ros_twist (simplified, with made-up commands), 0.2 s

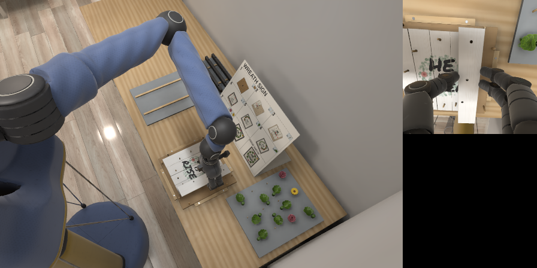R 95 -672 61, 0 1 -100, -93 -37 0, 40, tips 0 -33 176, 15 29 178, -15 29 178. Base. Camera -342 -615 1187, 50 -3 -87, -9 -100 -2

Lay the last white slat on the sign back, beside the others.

twist: {linear: {x: -0.072, y: -0.022, z: -0.026}, angular: {x: -0.02, y: -0.01, z: 0.04}}
gripper: {position: 0.025}
thumb: {thumb_x: 0.000, thumb_y: 0.000, thumb_z: 0.000}
index: {index_x: 0.000, index_y: 0.000, index_z: 0.000}
middle: {middle_x: 0.000, middle_y: 0.000, middle_z: 0.000}
cmd_vel: {linear: {x: 0.000, y: 0.000}, angular: {z: 0.00}}
